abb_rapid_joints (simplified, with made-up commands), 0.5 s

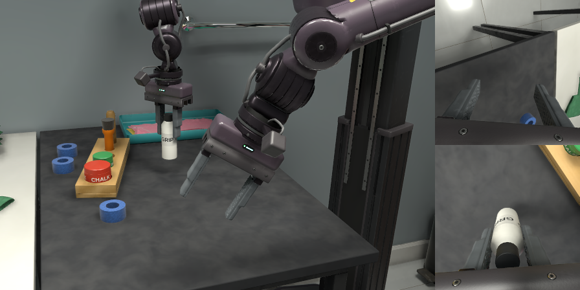R joints 87 57 -123 111 -57 -14 -58, 379 -262 116, 0 0 -100, 32 -95 0, 36. L joints 78 46 -105 89 -36 -10 1, 589 156 161, 39 -30 -87, 70 -52 49, 70. Torso joints 875. Base. Camera 999 654 487, -61 -71 -35, -77 64 2
T_ROB_R: MoveAbsJ [87.1,56.6,-123.2,110.6,-56.6,-13.6,-58.1], v10, fine, tool0;
T_ROB_R: g_MoveTo 36.3;
T_ROB_L: MoveAbsJ [78.3,45.5,-105.2,89.2,-36.4,-9.8,1.3], v10, fine, tool0;
T_ROB_L: g_MoveTo 69.6;
Set_torso [875.4];
Set_base [0.0,0.0,0.0];

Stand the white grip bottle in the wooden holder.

T_ROB_R: MoveAbsJ [90.1,58.7,-122.1,92.6,-58.2,-1.7,-79.2], v300, fine, tool0;
T_ROB_R: g_MoveTo 30.7;
T_ROB_L: MoveAbsJ [78.3,45.6,-105.1,89.2,-36.4,-9.9,1.3], v10, fine, tool0;
